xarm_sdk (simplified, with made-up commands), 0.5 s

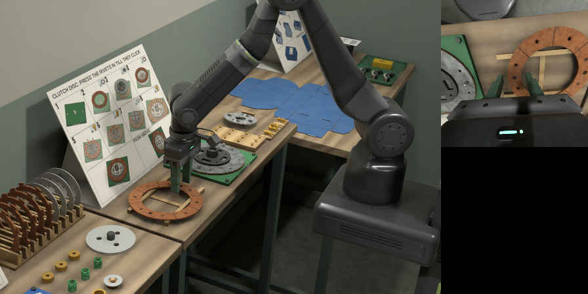R 497 190 25, 0 0 -100, 1 100 0, 49. Base. Camera -200 1625 939, 34 -82 -45, -91 -42 7
arm.set_servo_cartesian([497.0, 189.6, 25.3, 180.0, -0.2, 179.3])
arm.set_gripper_position(377)
base.move(0.0, 0.0, 0.0)

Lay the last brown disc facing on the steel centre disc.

arm.set_servo_cartesian([496.2, 189.5, 26.0, 179.9, 0.2, 179.3])
arm.set_gripper_position(3)
